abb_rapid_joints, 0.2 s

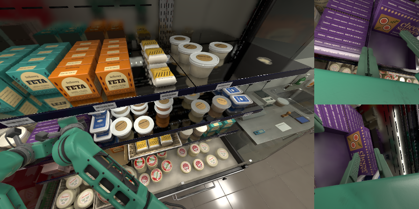R joints -43 37 19 56 146 52 106, 648 297 735, 83 45 -33, 37 0 93, 40. L joints 18 3 31 98 159 106 -47, 587 370 677, 72 0 -69, 0 -100 0, 2. Torso joints 632. Base. Camera 277 -20 1132, 65 -17 -74, -25 -97 0
T_ROB_R: MoveAbsJ [-43.3,37.5,19.3,55.6,146.5,51.5,106.5], vmax, fine, tool0;
T_ROB_R: g_MoveTo 39.6;
T_ROB_L: MoveAbsJ [18.1,3.0,31.3,98.1,159.1,106.4,-46.9], vmax, fine, tool0;
T_ROB_L: g_MoveTo 1.7;
Set_torso [632.1];
Set_base [0.0,0.0,0.0];

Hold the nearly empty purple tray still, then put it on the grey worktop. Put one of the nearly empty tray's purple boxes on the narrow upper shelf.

T_ROB_R: MoveAbsJ [-43.2,39.2,18.0,53.6,146.7,49.7,107.5], vmax, fine, tool0;
T_ROB_L: MoveAbsJ [18.1,3.1,31.3,98.1,159.1,106.5,-46.9], vmax, fine, tool0;
T_ROB_L: g_MoveTo 0.0;
Set_base [0.0,0.1,0.0];
